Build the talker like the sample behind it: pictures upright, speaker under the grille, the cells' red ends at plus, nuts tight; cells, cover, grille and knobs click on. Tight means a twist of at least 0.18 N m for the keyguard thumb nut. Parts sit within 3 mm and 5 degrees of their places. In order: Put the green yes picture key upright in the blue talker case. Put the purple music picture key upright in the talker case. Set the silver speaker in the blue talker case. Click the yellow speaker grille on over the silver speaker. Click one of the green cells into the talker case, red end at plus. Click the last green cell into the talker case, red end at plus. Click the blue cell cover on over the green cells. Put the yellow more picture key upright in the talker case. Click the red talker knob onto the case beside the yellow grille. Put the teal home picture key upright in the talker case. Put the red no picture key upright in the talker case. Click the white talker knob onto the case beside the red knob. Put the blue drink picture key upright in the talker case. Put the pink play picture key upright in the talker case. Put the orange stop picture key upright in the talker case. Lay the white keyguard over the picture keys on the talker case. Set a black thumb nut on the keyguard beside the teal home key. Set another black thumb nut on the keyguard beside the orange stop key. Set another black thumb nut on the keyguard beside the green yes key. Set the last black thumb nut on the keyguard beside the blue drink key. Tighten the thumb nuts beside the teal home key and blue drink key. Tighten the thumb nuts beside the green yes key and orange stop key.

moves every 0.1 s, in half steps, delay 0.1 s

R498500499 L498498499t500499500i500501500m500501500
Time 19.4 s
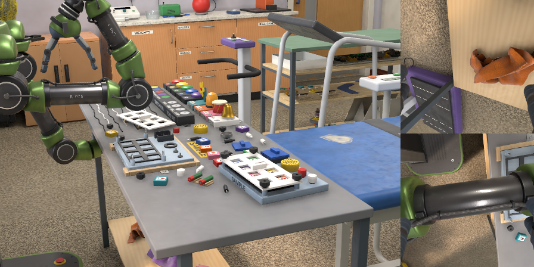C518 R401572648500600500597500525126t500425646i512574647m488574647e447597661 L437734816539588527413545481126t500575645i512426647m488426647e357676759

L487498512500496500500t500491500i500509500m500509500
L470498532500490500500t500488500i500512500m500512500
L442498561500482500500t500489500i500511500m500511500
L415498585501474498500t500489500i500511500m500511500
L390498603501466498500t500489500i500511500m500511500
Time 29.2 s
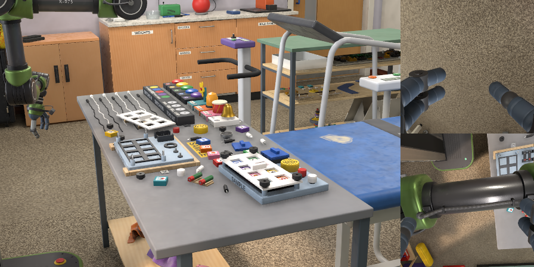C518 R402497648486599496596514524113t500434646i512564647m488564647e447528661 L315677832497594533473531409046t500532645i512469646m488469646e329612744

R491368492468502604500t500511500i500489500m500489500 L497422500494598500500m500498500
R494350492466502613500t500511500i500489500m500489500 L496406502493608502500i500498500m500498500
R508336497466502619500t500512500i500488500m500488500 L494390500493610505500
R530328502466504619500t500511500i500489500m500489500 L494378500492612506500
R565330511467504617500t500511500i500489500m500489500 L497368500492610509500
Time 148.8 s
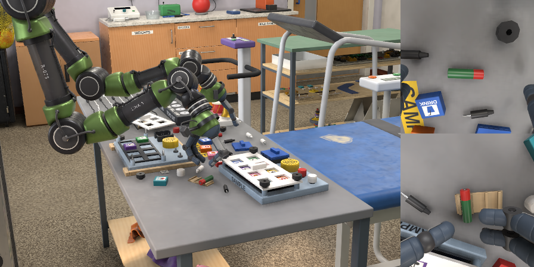C518 R502634593500600499423500564024t500478630i512520630m488520631e408610603 L510636694503600501597496524126t500575645i512426647m488427647e407597701

L499458502499456502500t500488500
L496474502499426502500t500489499i500510499m500510499
L497488503499404502500t500489499i500510499m500510499
L497498503499396502500t500489500i500511500m500511500
L497502503499392502500t500487500i500512500m500512500
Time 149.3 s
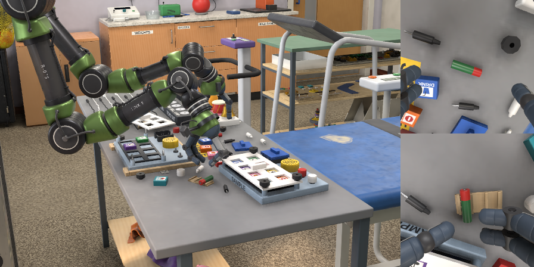C518 R501634593500600499423500564024t500478630i512520630m488520631e408610603 L510630695502600501582498558099t500559645i512442647m488442647e411594698

L499506502499392502500t500487496i500512497m500512497
L499508502500392500500t500488492i500512493m500512493
L499508502500396500500t500486485i500513487m500513487
L497508503500404500500t500488488i500512487m500513487
L497508503499418502500t500489492i500511491m500511491
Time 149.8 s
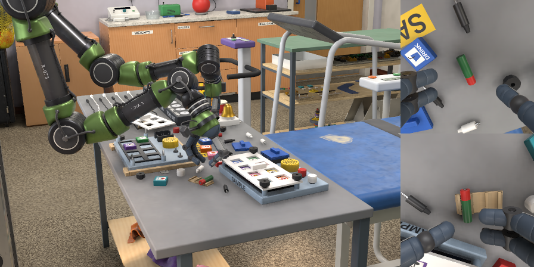C518 R502634593500600499423500564024t500478630i512520630m488520631e408610603 L510632695500600501513499599059t500538638i512462640m488462640e423584694

L497516503497444500500t500490497i500510496m500510496
L497522500498468499500t500494499i500509499m500509499
L497520500t500494500i500506500m500505500
Lt500498500i500502500m500502500
Lt500497499i500502499m500502499
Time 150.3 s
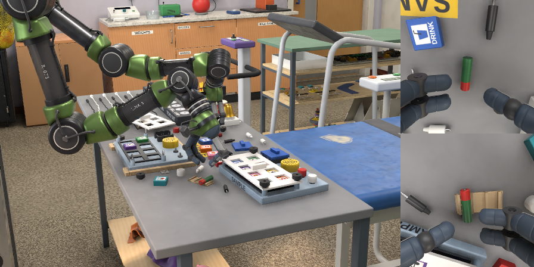C518 R502634593500600499423500564024t500478630i512520630m488520631e408610603 L510636695500600500472500596030t500525630i512477631m488477631e429577694

Lt500498500i500503500m500503500
Lt500498499i500502499m500502499
L497500500t500496498i500503499m500503499
L497510500t500499500i500501500m500501500
L497522500500502500500t500500501
L497534500
L498538499
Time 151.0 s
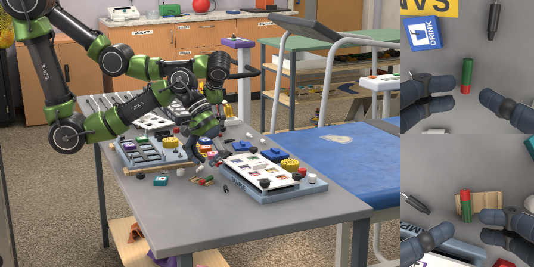C518 R501634593500600499423500564024t500478630i512520630m488520631e408610603 L510638695500600500473500596023t500520629i512480630m488480630e430576694

L498540499
L497536500
L496528502
L496520502500500500500
hold
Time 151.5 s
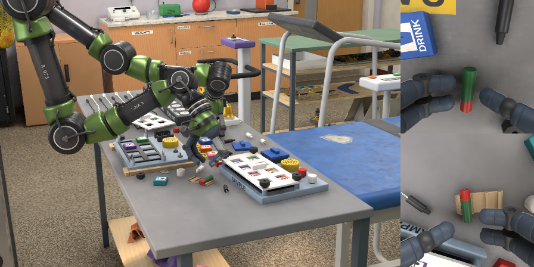C518 R502634593500600499423500564024t500478630i512520630m488520631e408610603 L510647695500600500473500596024t500521630i512480630m488480630e431574693

hold
hold
Lt500497500i500504500m500504500
L497500500t500496500i500505500m500505500
L497502500t500496501i500505500m500505500
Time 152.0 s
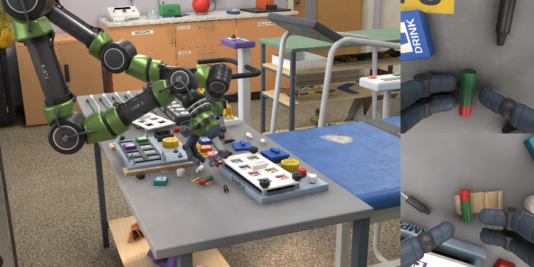C518 R501634593500600499423500564024t500478630i512520630m488520631e408610603 L510648695500600500473500596020t500519629i512482631m488482630e432573693

Lt500496501i500505500m500505500
Lt500496501i500505500m500505500
L497500500t500496501i500505500m500505500
Lt500501500i500501500m500500499
L497502500t500498499i500501499m500501499
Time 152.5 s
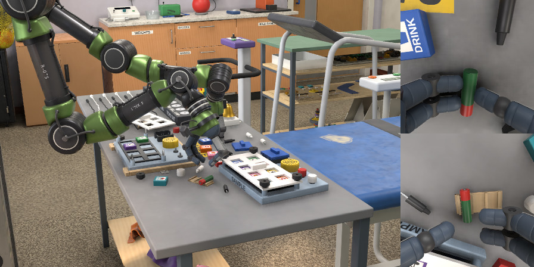C518 R501634593500600499423500564024t500478630i512520630m488520631e408610603 L510647695500600500473500596010t500515630i512488631m488488631e432573693

Lt500497498i500502498m500502498
L497500500
L497496500
L496492499
L496484502
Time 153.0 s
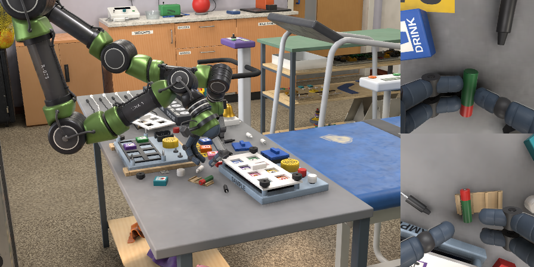C518 R502634593500600499423500564024t500478630i512520630m488520631e408610603 L510647695500600500473500596010t500515629i512488630m488487630e432573693

L496478502
L496482502
hold
hold
hold
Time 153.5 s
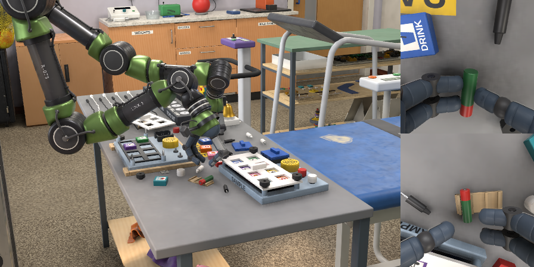C518 R501634593500600499423500564024t500478630i512520630m488520631e408610603 L510645695500600500473500596010t500515629i512488630m488487630e431575694

L496472502498506499500
L494448500496514499500
L478430494489532498500
L458428487483550498500
L432440478476570500500
L410460470472586502500
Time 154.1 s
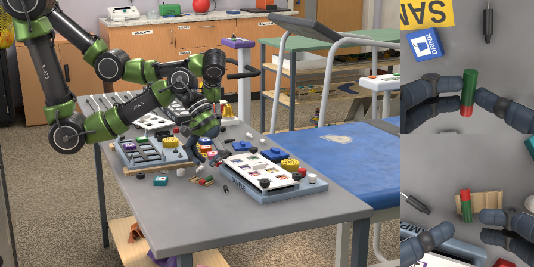C518 R502634593500600500423500564024t500478630i512520630m488520631e408610603 L507635693500600494489506599010t500515629i512488630m488487630e424583695

L394480464468596507500
L388494461467602511500
L389498460468602515500
L388500458472602520500
L391502458476596522500
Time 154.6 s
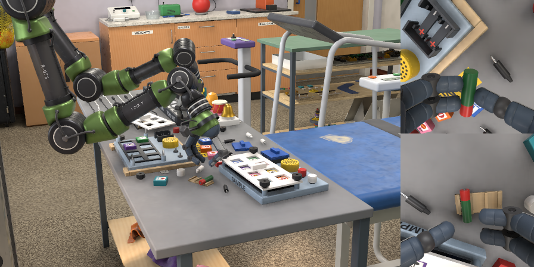C518 R501634593500600500423500564024t500478630i512520630m488520631e408610603 L485630686483596477555529579010t500515629i512488630m488487630e404599699

L395508459482586524500
L415516466487566521500
L445528478493542515500
L472528489495520506500
hold
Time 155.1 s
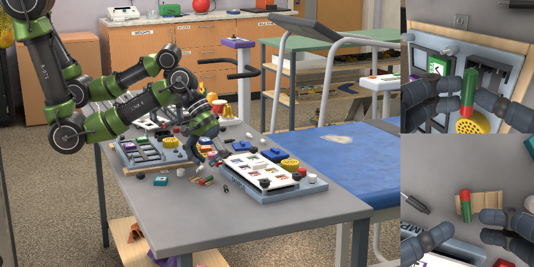C518 R501634593500600499423500564024t500478630i512520630m488520631e408610603 L465631679457589483582547534010t500515629i512488630m488487630e395604699

hold
L499500502500500500500
hold
hold
L499504502
L500508500
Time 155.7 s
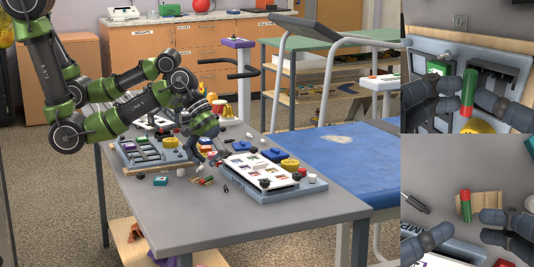C518 R502634593500600499423500564024t500478630i512520630m488520631e408610603 L463635678454587484583548529010t500515629i512488630m488488630e394604700

L500512500
L500512500
L497512500
L497510500
L497508500
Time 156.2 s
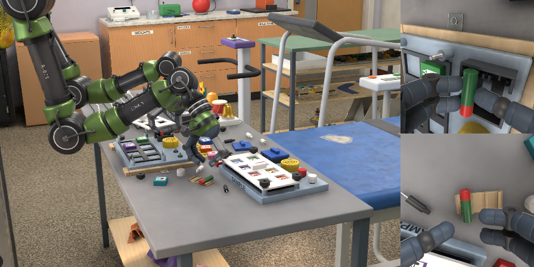C518 R502634593500600499423500564024t500478630i512520630m488520631e408610603 L463637678454587484583549529010t500515629i512488630m488488630e393604700

L499506502
hold
hold
hold
L497500500m500501500
Lt500499500i500501500
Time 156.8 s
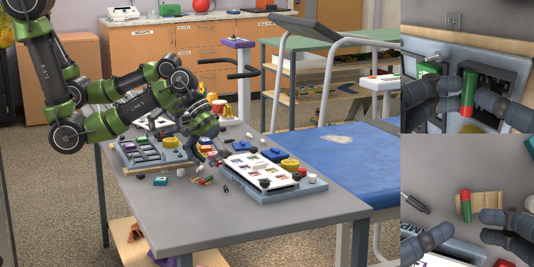C518 R502634593500600499423500564024t500478630i512520630m488520631e408610603 L463639678454587484583549529010t500515629i512488630m488488630e393605700

Lt500501500i500499500m500499500
L497498500501500498500t500502500i500497500m500498500
L499492502504500493500t500503500m500497500
L499488502506500484500
L499482502509502474500t500501500i500497500m500498500
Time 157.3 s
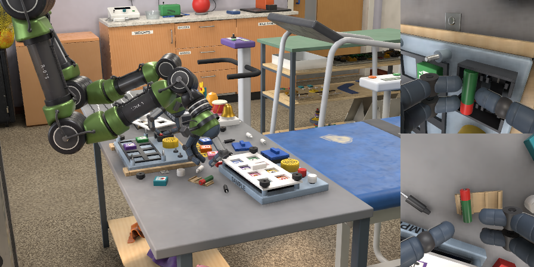C518 R502634593500600499423500564024t500478630i512520630m488520631e408610603 L463639678455588484583548529013t500516629i512486630m488486630e392605700

L497482500513502466500m500498500
L499484502513502466500
L499488502511502469500
hold
L500496500504500490500
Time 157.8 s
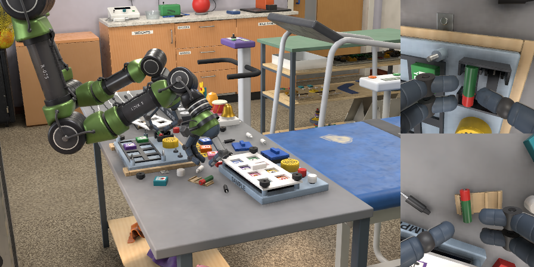C518 R501634593500600499423500564024t500478630i512520630m488520631e408610603 L464635678476597492592525531018t500518629i512483630m488483630e384608700

hold
L497500500
hold
Lt500496500i500504500m500504500
Lt500495500m500505500
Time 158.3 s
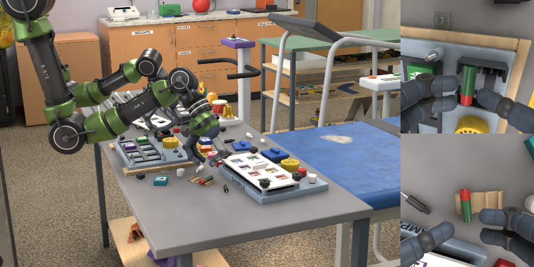C518 R502634593500600499423500564024t500478630i512520630m488520631e408610603 L464635678481598494593520531018t500518629i512483630m488483630e382608700

L499496502i500504500
L499498502t500495500i500505500m500505500
Lt500495500m500505500
L497504500t500495500i500505500m500505500
L497506500t500495500i500505500m500505500
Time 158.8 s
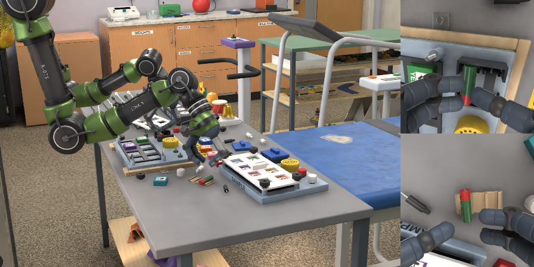C518 R502634593500600499423500564024t500478630i512520630m488520631e408610603 L464635678480598494593521531003t500510629i512490630m488490630e382608700

L497510500t500496500i500505500m500505500
L497514500t500499500i500500501m500501500
L499518502t500494496i500504497m500505497
L497522500t500486490i500511493m500511493
L496524499t500486489
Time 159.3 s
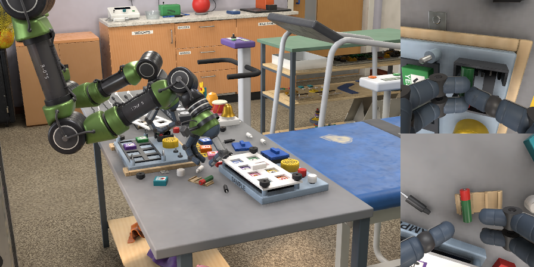C518 R501634593500600499423500564024t500478630i512520630m488520631e408610603 L465637678481598494593520531000t500505628i512495629m488496629e381608700

L493526499t500490493i500506497m500507497
L490526499t500493497i500503500m500503500
L490526499t500496498i500501501m500501501
Lt500498500i500499502m500499502
Lt500500501i500498503m500498503
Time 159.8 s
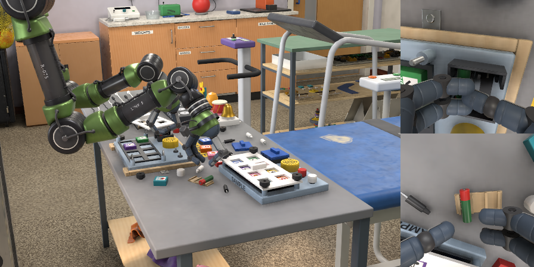C518 R501634593500600499423500564024t500478630i512520630m488520631e408610603 L465639678481598494593520531000t500504626i512498626m488499626e381608700

L490516499
R500498500 L490510499t500499501
L490502499
L489494498t500498500m500499503
L489488498t500497499i500499502m500499502
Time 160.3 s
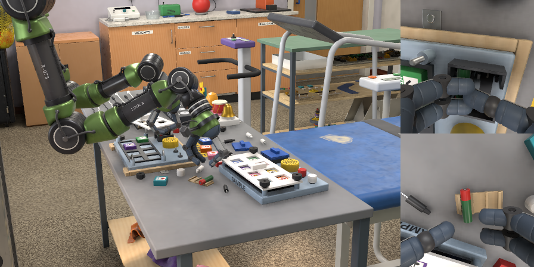C518 R502634593500600499423500564024t500478630i512520630m488520631e408610603 L465639678481598494593520531000t500505628i512498627m488499627e381609700

L491486498t500496498m500500501
L494488500t500497499m500500501
Lm500501500
hold
Lt500497499m500502499
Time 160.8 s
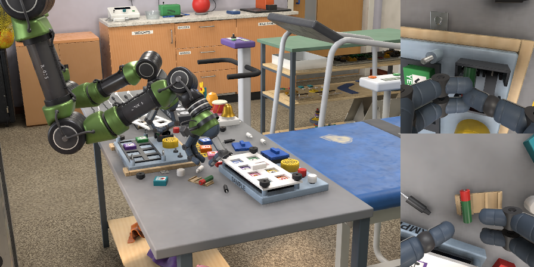C518 R501634593500600499423500564024t500478630i512520630m488520631e408610603 L464637678480598494593521531000t500504628i512496629m488497630e381609700

Lt500497498
Li500502499
Lt500497499i500501500
Lt500500501i500500501m500500501
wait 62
R497506500 L497498500t500500499
R497514500 L497496500t500504500i500497500m500497500
R496522499 Lt500508500i500492500m500492500
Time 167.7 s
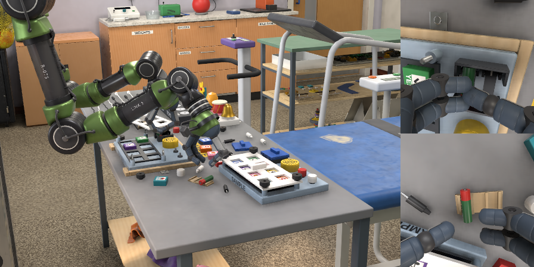C518 R502634593500600499423500564024t500478630i512520630m488520631e408610603 L464637678480598494593521531000t500505630i512496630m488496631e381608700

R497526497 L499492502t500510500i500490500m500490500
R497528497 L496472505500498500500m500492500
R497528500 L490454518500496500500
R497528500 L469450558501484498500
R497526500 L448462600501472496500
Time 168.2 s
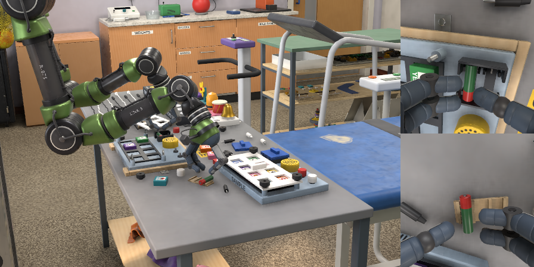C518 R501640592500600500423500564024t500478630i512520630m488520631e405611603 L464633679480598494592521532012t500515629i512486630m488486631e382608700

R497524500500502500500 L431474631501462496500
R497518500 L425480641504458495500
R499514502 L422482644504454495500
R499510502 L424484643505452497500
L424484643507448495500
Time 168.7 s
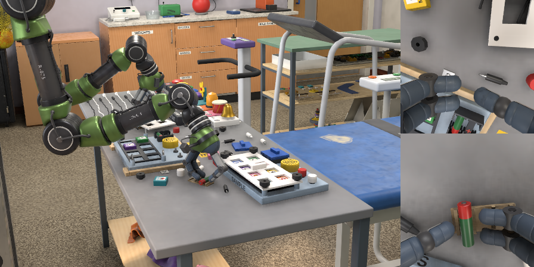C518 R501645592500600500423500564024t500478630i512520630m488520631e404611603 L451626706486599490581517556013t500515629i512486630m488486631e370611707

L424482643508446497500
L422482644508444497500
L422482644508444497500
L425484644508444497500
L425484644508444499500
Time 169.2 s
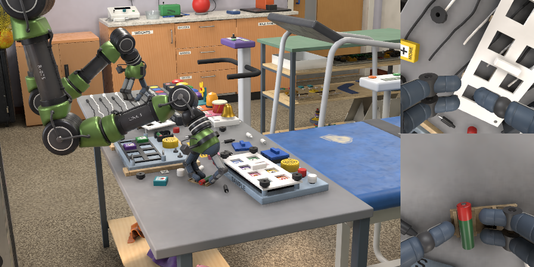C518 R501646592500600500423500564024t500478630i512520630m488520631e404611603 L438623734493599490556512582013t500515629i512486630m488486631e360612709

L425484644508444499500
L425482644508446499500
L424482643510448501500
L425482644510448501500
L425484644510450501500
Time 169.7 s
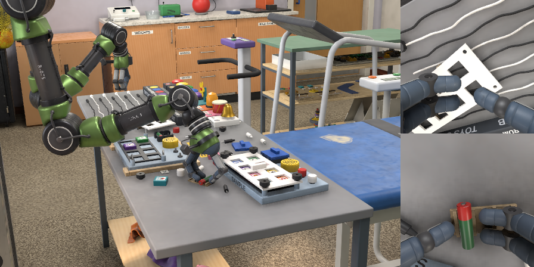C518 R501646592500600500423500564024t500478630i512520630m488520631e404611603 L421619770500600493514507599013t500515629i512486630m488486631e363612713

L427484643509454502500
L431484631509460502500
L441486613506468502500
L454488587504476501500
L468490562504484501500
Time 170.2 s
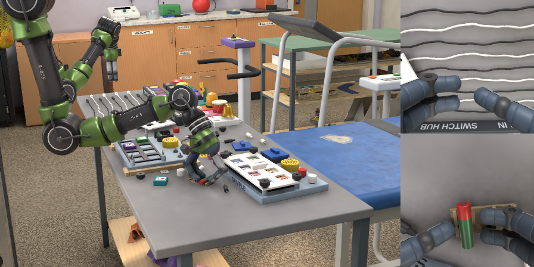C518 R501646593500600500423500564024t500478630i512520630m488520631e404611603 L407616800501600498480502598013t500515629i512486630m488486631e370609726

L480494535
hold
L496498502502498501500
hold
hold
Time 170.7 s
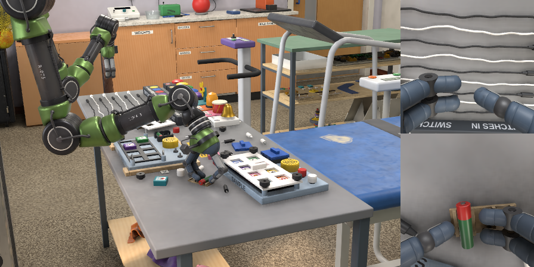C518 R501646593500600499423500564024t500478630i512520630m488520631e404611603 L403615809500600500473500596013t500515629i512486630m488486631e371608731

hold
hold
R500500497
L500500497
R498500496
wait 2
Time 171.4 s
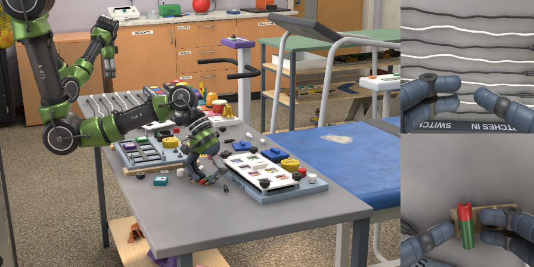C518 R501646592500600499423500564024t500478630i512520630m488520631e404611603 L403615808500600500473500596013t500515629i512486630m488486631e371608731

hold
Rt500504500i500496500m500496500
Rt500505500i500495500m500495500
R498500499t500505500m500495500
Rt500505500i500495500m500495500
Rt500505500i500495500m500495500
Rt500501500i500499500m500499500
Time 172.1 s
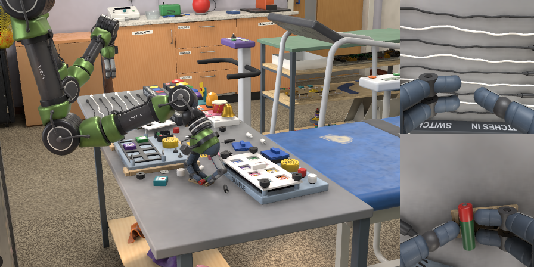C518 R501646592500600499423500564014t500484630i512515631m488515631e404611603 L403615808500600500473500596013t500515629i512486630m488486631e371608731

Rt500502498i500498498m500498498
Rt500502498m500498498
Rt500504498i500497498m500496498
Rt500503499
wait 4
R500498500
R500496500
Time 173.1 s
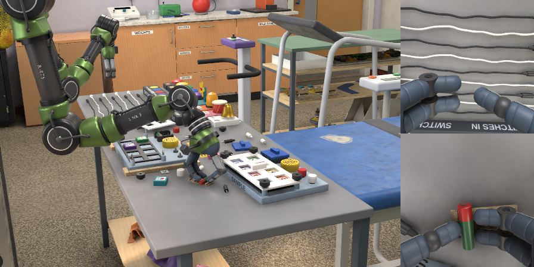C518 R501646592500600499423500564012t500485629i512515631m488515631e404611603 L403615808500600500473500596013t500515629i512486630m488486631e371608731

R500492500
R498484499
R498478499
hold
R498490499
